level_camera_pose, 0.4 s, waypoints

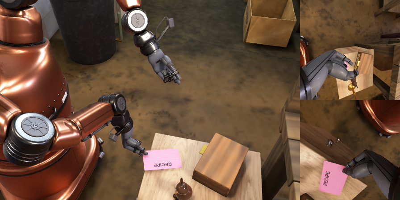R -26 828 521, 78 47 -40, -42 88 21, 0, tips 13 30 105, 15 41 105, 5 37 58, -9 34 52. L 84 578 631, 63 28 -73, -3 -92 -38, 11, tips 12 -22 105, 13 -56 105, 5 -36 63, -9 -34 55. Camera 1394, 0 73 68, 100 0 0
R494707380578547460458588521000t500500500i500500500m500500500r500500500 L521645408563528427497408462011t500500500i500500500m500500500r500500500

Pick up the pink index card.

R494693379578548460458588522000t501511496i500497498m500500496r500500497 L522647407563528427497408462011r500500501
